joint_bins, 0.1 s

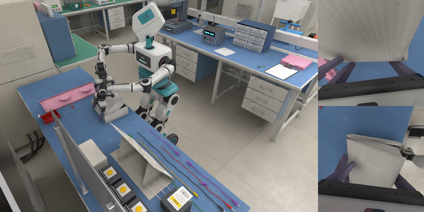R joints 99 14 -96 76 101 -75 -25, 537 13 911, 9 22 -97, -99 8 -7, 126. L joints 84 15 -83 50 90 -69 26, 667 63 849, 22 -32 -92, 16 94 -29, 124. Torso joints 293. Base. Camera 1107 1333 1909, -51 -60 -62, -76 65 0

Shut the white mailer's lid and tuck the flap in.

127 128 129 125 130 127 126 252 128 128 128 128 128 128 128 247 128 128 128 128
